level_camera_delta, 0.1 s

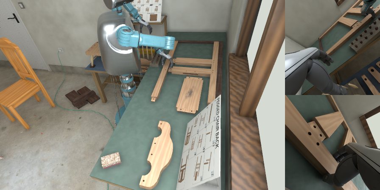R 104 879 1375, -10 96 -24, 94 1 -35, 39, tips 14 20 124, 21 72 125, 4 74 125. L -59 728 1809, 0 100 0, -97 0 25, 80, tips 15 0 124, 21 -95 125, 4 -95 125. Base. Camera 896, -8 65 75, 99 13 0

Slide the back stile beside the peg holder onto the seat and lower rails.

R508499498500500500485t507542483i499473491m500485495 L500500500500500500499t500500500m500501500 B500500500
